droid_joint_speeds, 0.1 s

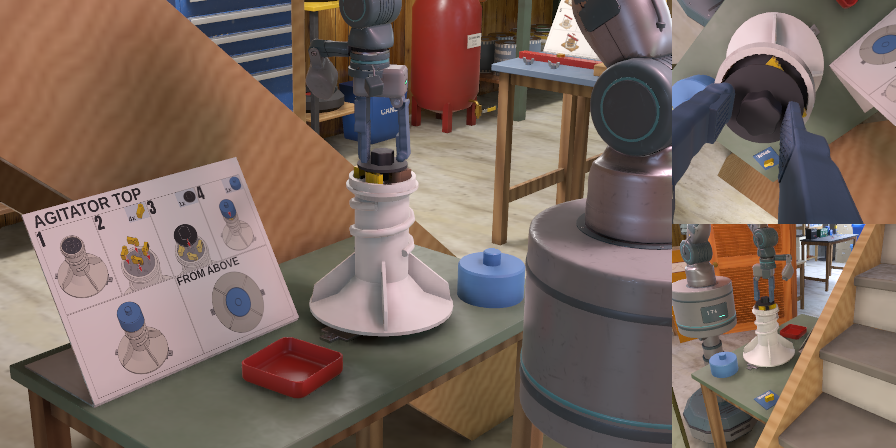R joints -15 28 111 0 40 58, 518 130 292, 0 0 -100, 69 72 0, 47. Torso joints 255. Base. Camera -925 1053 778, 81 -48 -34, -51 -86 0

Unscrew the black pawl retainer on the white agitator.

[0.07, 0.03, -0.08, -0.04, 0.11, 2.15, 0.47, 0.000, 0.000, 0.000, 0.00]
